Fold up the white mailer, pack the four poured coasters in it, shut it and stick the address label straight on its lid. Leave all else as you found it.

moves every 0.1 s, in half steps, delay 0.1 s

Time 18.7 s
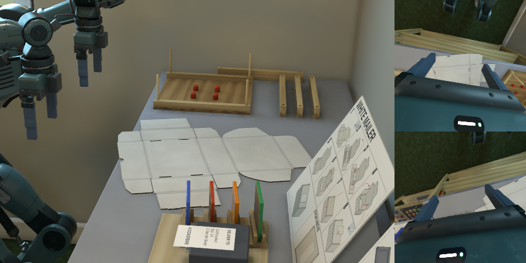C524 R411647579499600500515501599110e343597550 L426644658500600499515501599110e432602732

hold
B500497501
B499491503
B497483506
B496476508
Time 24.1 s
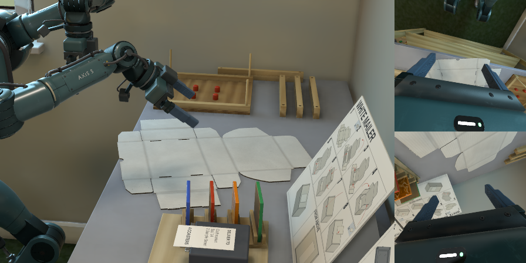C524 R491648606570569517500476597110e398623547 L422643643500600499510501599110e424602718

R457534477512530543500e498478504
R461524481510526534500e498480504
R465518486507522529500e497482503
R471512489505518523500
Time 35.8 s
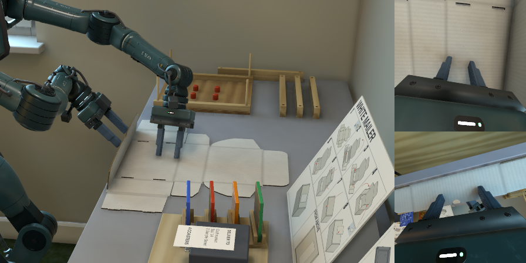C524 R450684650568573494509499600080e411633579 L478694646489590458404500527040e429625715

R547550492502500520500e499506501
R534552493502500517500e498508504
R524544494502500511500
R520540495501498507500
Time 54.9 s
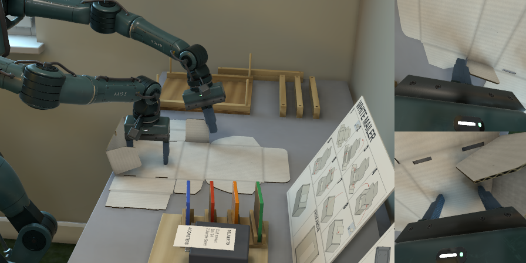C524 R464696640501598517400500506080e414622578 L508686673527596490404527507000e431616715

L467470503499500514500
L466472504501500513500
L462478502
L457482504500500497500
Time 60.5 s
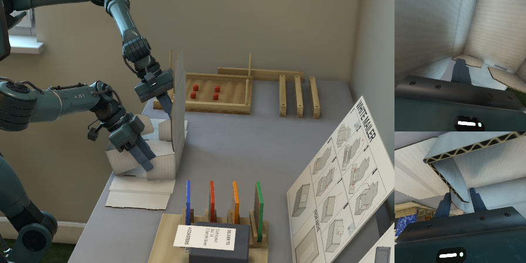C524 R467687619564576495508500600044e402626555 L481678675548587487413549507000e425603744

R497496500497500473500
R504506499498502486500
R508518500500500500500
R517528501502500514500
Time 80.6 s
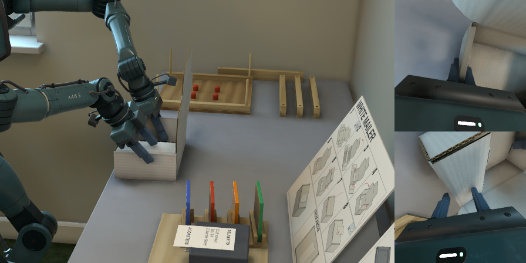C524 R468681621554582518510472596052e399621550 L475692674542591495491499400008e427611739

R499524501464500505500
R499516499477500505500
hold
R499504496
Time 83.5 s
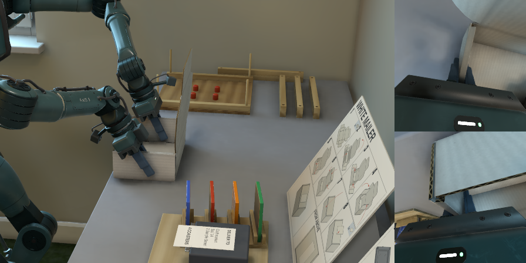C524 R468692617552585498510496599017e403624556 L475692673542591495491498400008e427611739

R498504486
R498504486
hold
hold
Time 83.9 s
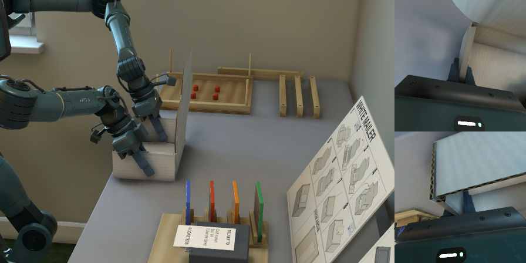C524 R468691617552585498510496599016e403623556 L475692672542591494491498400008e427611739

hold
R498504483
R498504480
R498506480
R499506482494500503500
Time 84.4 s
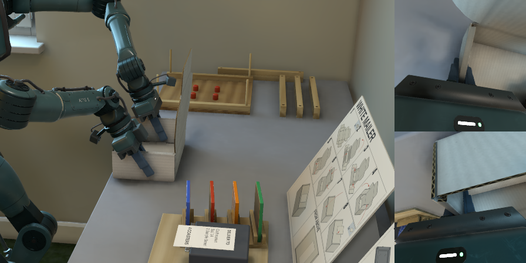C524 R468691616552585498510497599014e403623555 L475692672542591494491498400008e427611739

R499504484494500503490
hold
R501502489497500503495
R499502487499500501495
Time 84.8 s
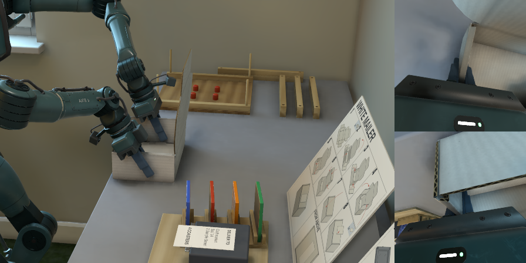C524 R468692616552585496509498600010e403623555 L474692672542591495491499400008e427611738

R499502487499502501495
hold
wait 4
R502520496499500501508 L501518504501500499508
R501534501 L501530501
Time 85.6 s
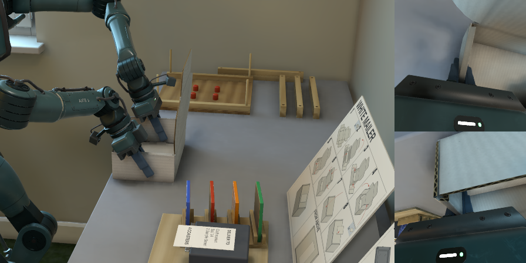C524 R468692616552585496509499600010e403624556 L475692672542591495490499400008e427611738

R501538501 L500534500
hold
hold
hold
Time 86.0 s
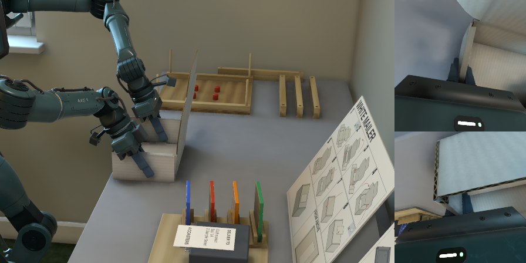C524 R468692616553585495510500600010e403624556 L475692672542591495490499400009e427612738

hold
hold
R501540501501500504509e503506506 L500536500499500499509
R501542501e503506506
R501540501501500507509e501512507 L500538500
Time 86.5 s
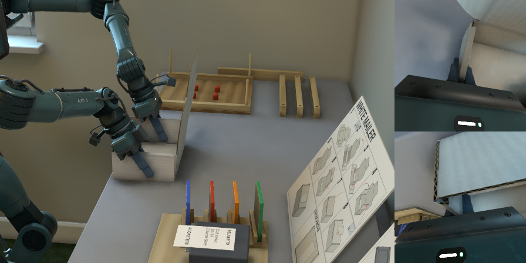C524 R468692616554584495510500600011e404623556 L475692672542591495491499400009e427612738

L500536500501500499500
R501538501501500504500
R501536501
hold
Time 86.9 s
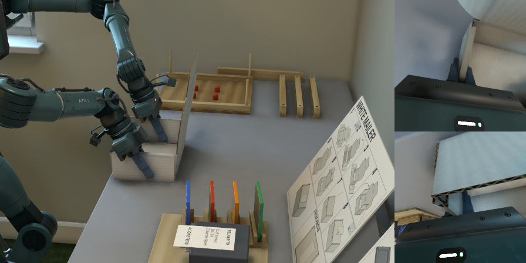C524 R468693616552585495510500600011e404624557 L475692672542591495491499400009e427612738

hold
R501528501500500503490 L500532500499500499490
R500522500 L500526500
R500516500 L500520500
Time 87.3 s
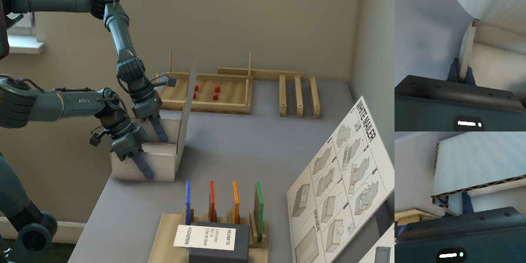C524 R468693616552585495510500600010e404624556 L475692672542591495491499400009e427612738

R501512499 L500516500
R500510500
hold
hold
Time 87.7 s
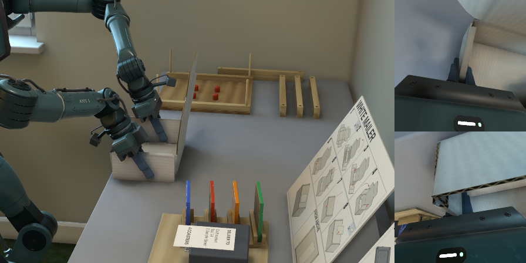C524 R468693615552585495510500600009e404624556 L475692672542591495491499400009e427612738

R501520501501500501508
R500528503
R500530503
R500530503501500501508
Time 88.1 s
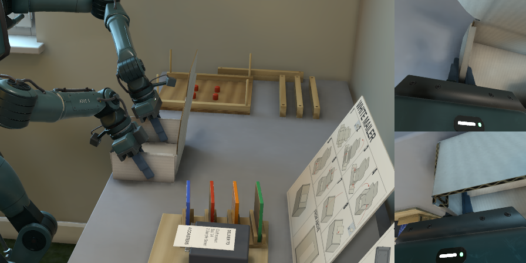C524 R468693615552585494510501600010e404624557 L475692672542591495491499400009e427612738

hold
hold
hold
hold
R501532501503500500509
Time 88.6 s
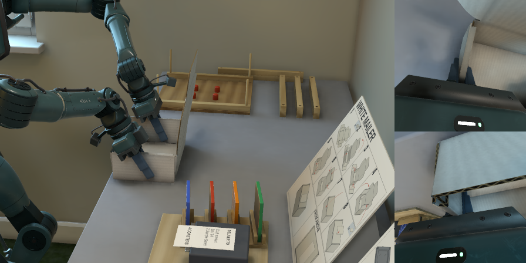C524 R468693616552585494510501600009e404624557 L475692672542591495491499400009e427612738

R501534501
hold
hold
hold
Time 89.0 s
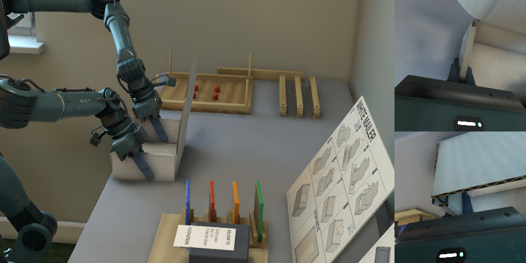C524 R468693616551586494510500599010e404624557 L475692672542591495491499400009e427612738

R501534501503500500506
R501536501
hold
hold
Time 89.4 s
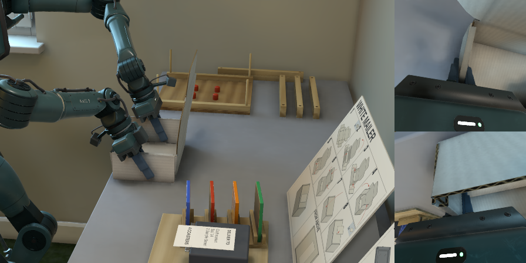C524 R468693616551586494510500599009e404624557 L475692672542591495491499400009e427612738

hold
hold
R501536501503498500508
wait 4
R501538501503500500509
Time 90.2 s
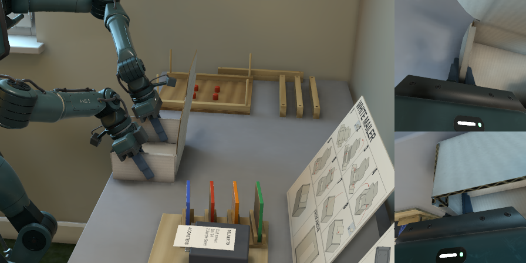C524 R468693616551586495510500599010e404624557 L475692672542591495491499400009e427612738

R501540501
hold
hold
R500540500501498501509 L500522500501500499509
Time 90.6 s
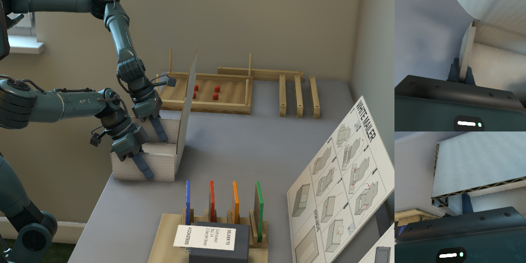C524 R468693616551586495510500599010e404624557 L475692672542591495491499400009e427612738

L500528500
L500534500e500512494
L500540500e500512494
hold
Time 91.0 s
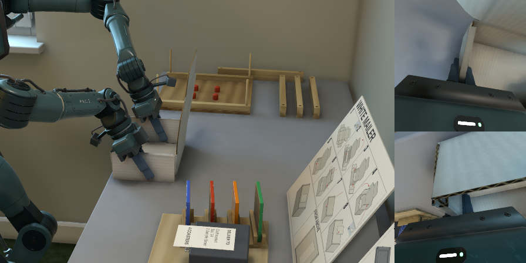C524 R468693616551586495510500599010e404624557 L475692672542591495491499400009e427612738

L500540500500500497509
hold
hold
R501538501
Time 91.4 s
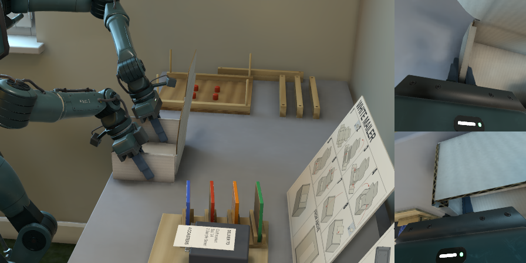C524 R468694616551586495510500599010e404624557 L475693672542591495491499400010e428612737

hold
hold
R501518501501500499540 L500520500500500497527
R499496501501500499540 L500498500
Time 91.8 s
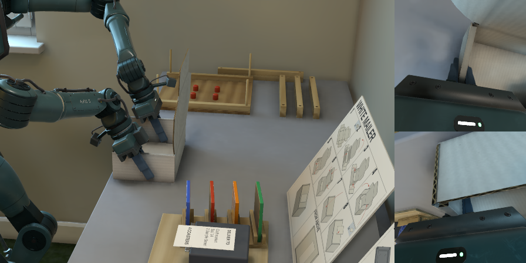C524 R468694616551586495510500600010e404624557 L475693672542591495491499400010e428612737

R491464502503500497540e496480487 L496468501
R482432501502500496540e494462478 L490436501499500496500
R470412497500500497532e491456476 L480416502
R463414495e487454471 L477418502
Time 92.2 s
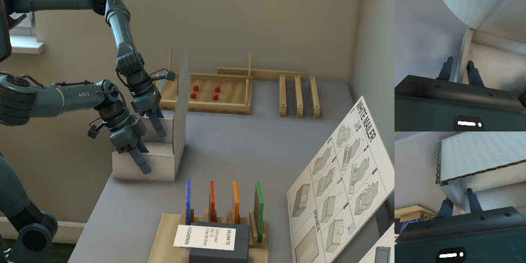C524 R465684616551586495510499600042e403618553 L473683672542591495491499400037e426605741

R473438497e490470480 L484450504
R487470498e495486491 L493484501
hold
R500500500
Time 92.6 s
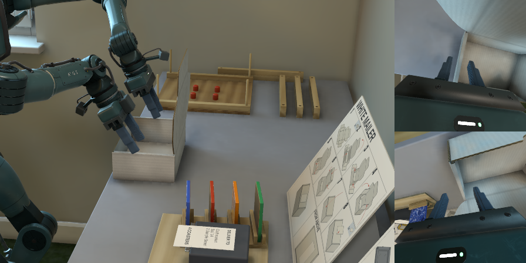C524 R460672615551586495510499599060e401613550 L470674673543590495491499400037e426601743

hold
hold
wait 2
R501504499
hold
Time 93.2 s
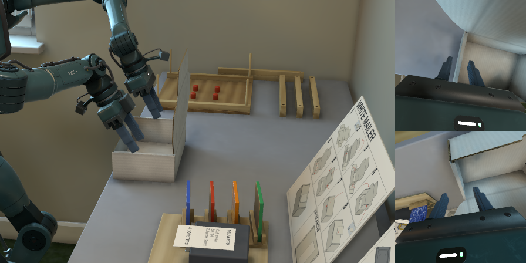C524 R460672615551586495510499599060e401613550 L470674673542590495491499400037e426601743

hold
hold
R499496487490486498540 L500492506500516500500
R498492474480472496540 L498482510500530500500
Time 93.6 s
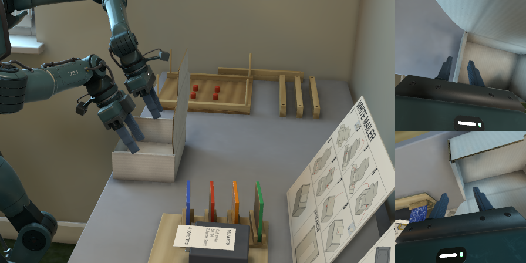C524 R460672614552585495506502600065e401613550 L470674673542590493486499401037e425601744

R499490469479468495540 L498476513500536500500
R500490470479468495537 L499478511500536500500
R500490470478468496500 L499480511500536500500
R501490472478468496500 L499480511500536500500
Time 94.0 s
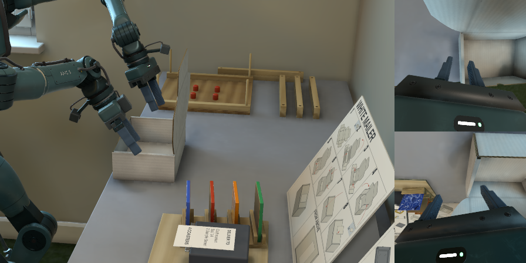C524 R460670608556583495482518597101e397609545 L470669676539590482460499408037e421599752

R503492470476468495500 L498480510501536501500e485484522
R500494470476468495500 L498480510501536501500
R501492472479468495500e478480479 L498482510500536500500
R501492472479468495500 L498482510500536500500
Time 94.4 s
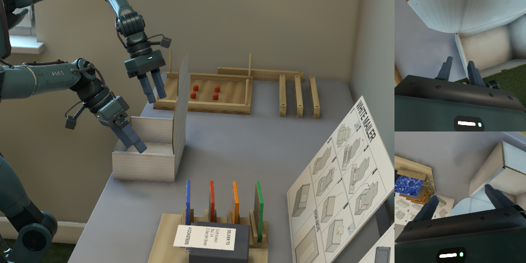C524 R460669602560580495463533587110e393607541 L469665677534590474440500420037e419596756

R501494472478470496500 L499484511500536500500
R501496472478470496500 L498484510500536500500
R504494472475470496500 L497486508501536501500
R504494472473472495500 L500486508501536501500
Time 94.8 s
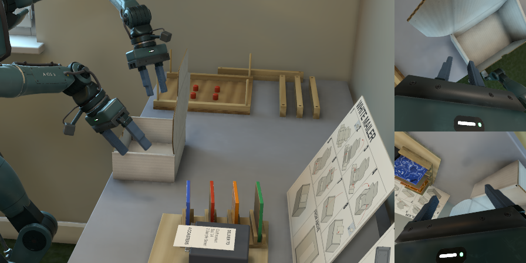C524 R460667595564577496444550566110e387603537 L469660680525590465419500441037e415597761

R504494472473472495500 L500486508500538500500
R503494473475472496500 L498486507500536500500
R504494472475472496500 L498486507501536501500
R504496472473472495500e482484489 L498486507500536500500
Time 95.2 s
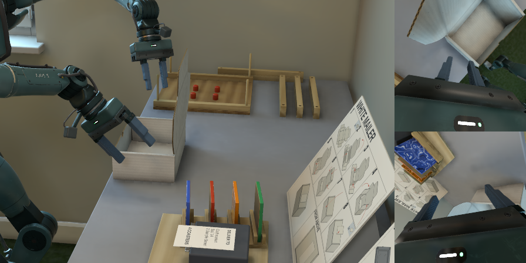C524 R461666589567574495434563542110e383602534 L469657682514591460406500466037e415598762

R505496473473472495500e482486489 L498488507500536500500
R504496475473472495500 L500488508500536500500
R505498473473472495500 L500488506500536500500
R505498473475472496500 L500488506500536500500
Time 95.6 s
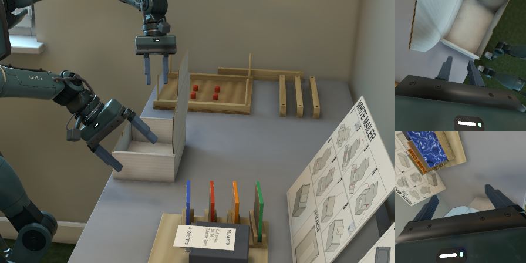C524 R462665584571570496431571514110e379599532 L469654683504590457400500492037e415599761

R507500472473472495500 L500490506501532501500
R507500475471474494500 L498494504501524501500
R508500473471476494500 L500498503500512500500
R510502475471476494500
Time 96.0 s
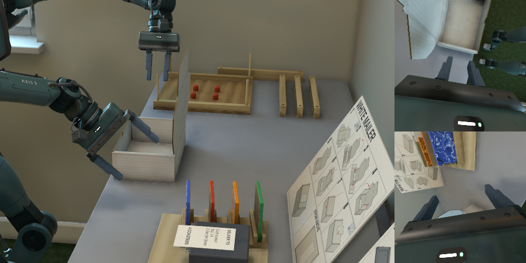C524 R464665578575566497434574485110e375599530 L468653684496591458400500510037e417599759

R508502476471476494500e485510492 L500500500
R508502476471476494500 Le499496501
R510502475471476494500
R511502476471476494500e490504495
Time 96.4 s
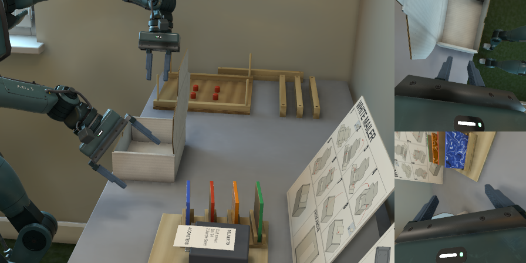C524 R466665574578563496441570460110e373600529 L468653684496591458400500510037e417599759

R511504476470476497500e485514492
R510502475470476497500
R511500476471476494500
R511502479469476493500
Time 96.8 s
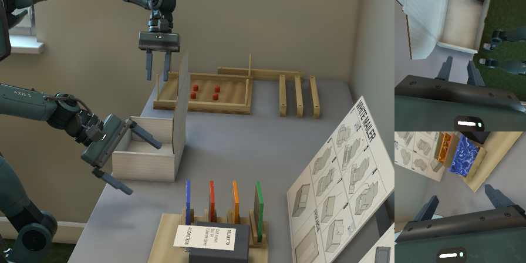C524 R468666568581559498455559433110e370601528 L468653684496591458400500510037e417599759

R511504476468478494500e490512495
R511504476468478494500e490510495
R511506476468480494500
R512504478468480494500
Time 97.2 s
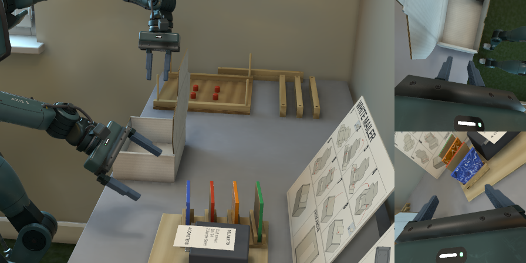C524 R471666563583555498469544416110e369603527 L468653684496591458400500510037e417599759

R512506481469480496500
R514506479468480494500e499510499
R514506479469480493500e497516497
R512508478468478494500
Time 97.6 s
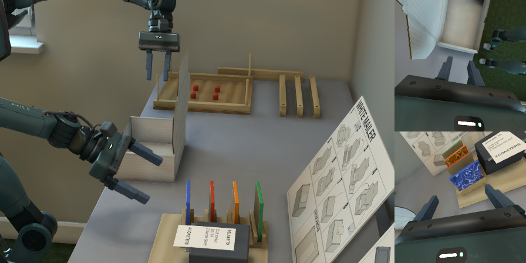C524 R474668558586550499486520403110e369604527 L468653684496591458400500510037e417599759

R514506479468480494500
R514508479471480494500
R509506489482488498500
R502502496
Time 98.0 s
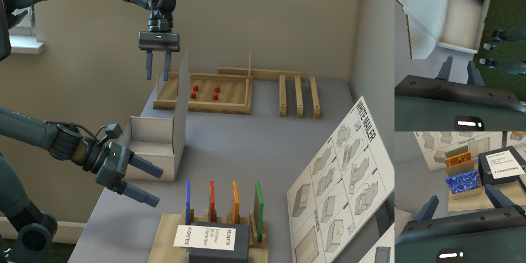C524 R476669555588547501500501400110e370605527 L468653684496591458400500510037e417599759

R500498500499500499500
hold
hold
hold
hold
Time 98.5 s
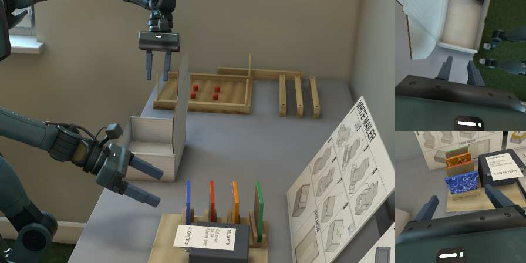C524 R476669555588547500500500400110e369605527 L468653684496591458400500510037e417599759

hold
R500498500
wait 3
B503499500
B511497500
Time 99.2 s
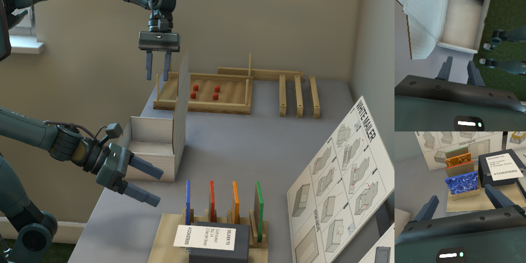C524 R477669554588547500500500400110e370605527 L469653684496591458400500510037e417599759

B517495500
B515495500
hold
hold
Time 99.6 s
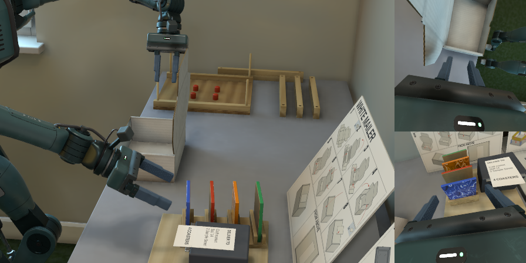C524 R483670552588547500500500400110e375605525 L475653681496591458400500510037e422599757

hold
hold
hold
hold
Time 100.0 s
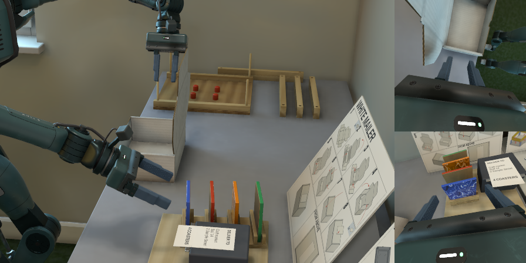C524 R482669552588547500500500400110e375605525 L474653682496591458400500510037e422599757

hold
R527512503
R552522504
R552524504
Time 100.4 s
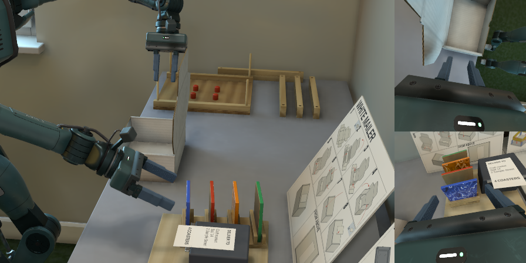C524 R487671553588547500500500400110e380606527 L474653682496591458400500510037e422599757

R537518502
R518508499
R506502500
hold
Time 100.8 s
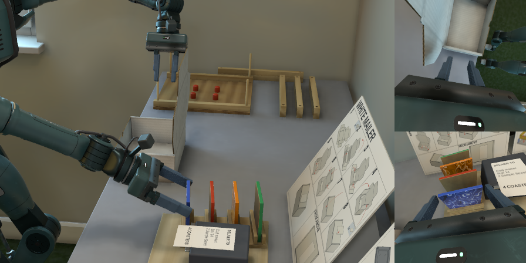C524 R493674553588547500500500400110e385608529 L474653682496591458400500510037e422599757

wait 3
R499500499
R500500497
hold
hold
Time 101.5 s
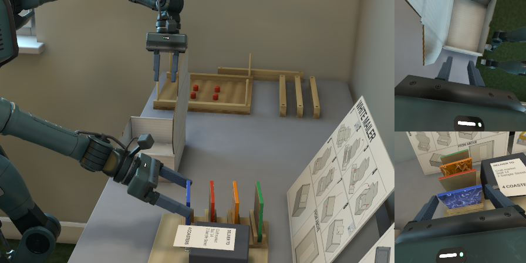C524 R492674552588547500500500400110e384608529 L474653682496591458400500510037e422599757

hold
R500500500500498500497
hold
R499500499500500500497
hold
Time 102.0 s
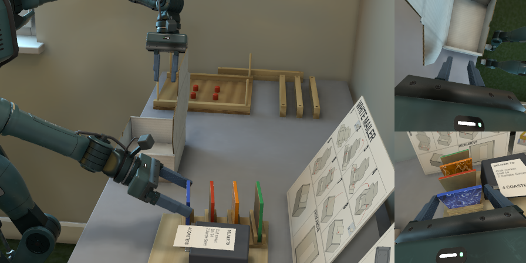C524 R492674552588547501501500400105e384608529 L474653682496591458400500510037e422599757

R500500500500500500497
hold
R500500500500500500497
hold
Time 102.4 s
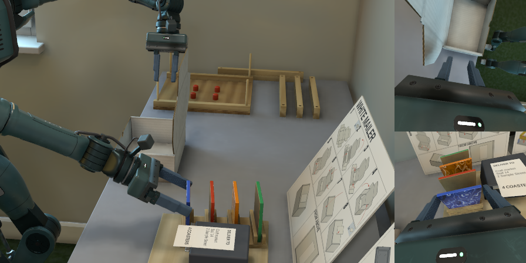C524 R492674552588547501501500400099e384608529 L474653682496591458400500510037e422599757

R500500500500500500497
hold
R500500500500500500497
hold
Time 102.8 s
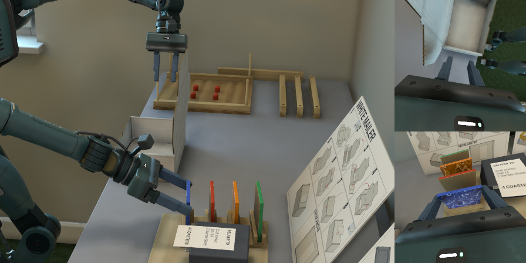C524 R492674552588547501501500400094e384608529 L474653682496591458400500510037e422599757

R500500500500500500497
hold
R500500500500500500497
R500500500500500500497
R500494500500500500497
R500482500500500500497
R500468500500500500497
R501458501500500500497
